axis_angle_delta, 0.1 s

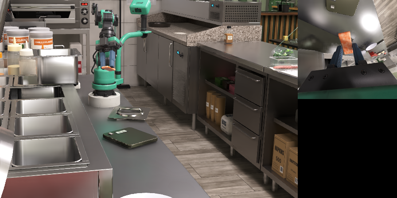R 293 -385 266, 31 -45 -83, 95 19 25, 24. Camera 1212 -1670 543, -49 84 -24, 86 51 2

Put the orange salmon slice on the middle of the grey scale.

position: 2.8 0.4 -4.7; rotation: 0.02 0.42 0.91 8.5; gripper: 2.3
